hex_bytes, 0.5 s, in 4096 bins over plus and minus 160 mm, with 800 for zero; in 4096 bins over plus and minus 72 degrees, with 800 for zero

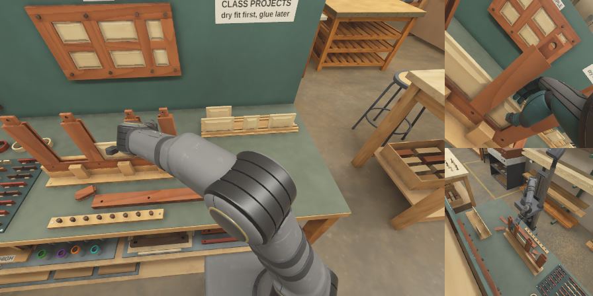R -220 475 458, -2 97 23, -9 -23 97, 28, tips 12 19 105, 20 60 106, 6 60 106. Base. Head -5 48. Camera 1494, 0 74 67, 100 0 0

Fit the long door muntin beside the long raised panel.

40250495E9827A97607827FE7AE80080085A80080084E801800800800800800
